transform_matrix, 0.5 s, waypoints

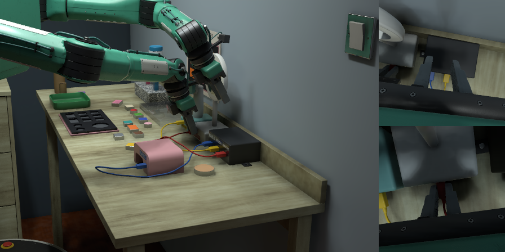R 636 205 36, 27 23 -93, 62 -79 -1, 13. L 749 120 174, 38 32 -87, 62 -79 -2, 32. Base. Camera 1086 -1415 578, -26 92 -30, 96 28 2
right matrix: 0.739 0.615 0.274 0.636 0.572 -0.788 0.227 0.205 0.356 -0.011 -0.935 0.036; gripper: 0.013
left matrix: 0.689 0.617 0.381 0.749 0.528 -0.787 0.318 0.120 0.496 -0.018 -0.868 0.174; gripper: 0.032
base: 0.000 0.000 0.000

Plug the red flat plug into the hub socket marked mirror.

right matrix: 0.731 0.615 0.295 0.645 0.564 -0.788 0.245 0.208 0.384 -0.013 -0.923 0.038; gripper: 0.000
left matrix: 0.689 0.617 0.380 0.749 0.529 -0.787 0.318 0.120 0.495 -0.018 -0.869 0.173
